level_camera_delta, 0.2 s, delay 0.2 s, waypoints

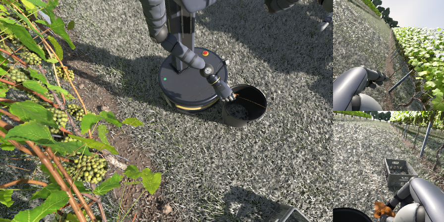R 272 872 445, 56 83 -5, 29 -25 -92, 0, tips 16 41 123, 16 56 125, 6 44 69, -10 41 61, -21 40 55. L 407 348 337, -46 13 -88, -88 3 47, 96, tips 15 12 123, 21 -106 124, 4 -106 125, -13 -107 122, -28 -104 102. Camera 1321, -11 91 39, 99 12 0

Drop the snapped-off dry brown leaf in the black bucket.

R562546542488478523500t500503499i500498499m500500500r500499500l500500500 L500500500
